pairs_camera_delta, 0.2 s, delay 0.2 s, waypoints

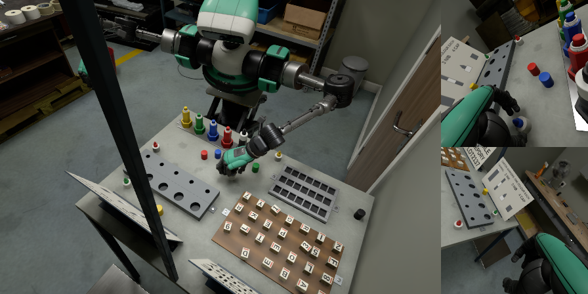R -427 -211 944, -3 67 74, 0 74 -67, 17, tips 15 24 124, 15 69 125, 6 43 74, -10 40 66, -22 39 60. L 43 84 918, -3 67 75, 100 3 2, 37, tips 15 -21 124, 23 -72 125, 6 -74 125, -10 -40 66, -22 -39 60. Base. Camera 1639, 3 -67 -75

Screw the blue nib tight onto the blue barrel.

R: position x=+0 y=-1 z=+0 rotation rx=+0.0 ry=+0.2 rz=+0.3 grip=+1 thumb thumb_x=+0 thumb_y=+0 thumb_z=+0 index index_x=+0 index_y=+0 index_z=+0 middle middle_x=+0 middle_y=+0 middle_z=+0 ring ring_x=+0 ring_y=+0 ring_z=+0 little little_x=+0 little_y=+0 little_z=+0 | L: position x=-1 y=+12 z=+13 rotation rx=-0.1 ry=+0.0 rz=+0.0 grip=-13 thumb thumb_x=+0 thumb_y=-6 thumb_z=+0 index index_x=+0 index_y=+8 index_z=+0 middle middle_x=+0 middle_y=+7 middle_z=+0 ring ring_x=+0 ring_y=+0 ring_z=+0 little little_x=+0 little_y=+1 little_z=-1 | base forward=+0 left=+1 turn_left=+0.0
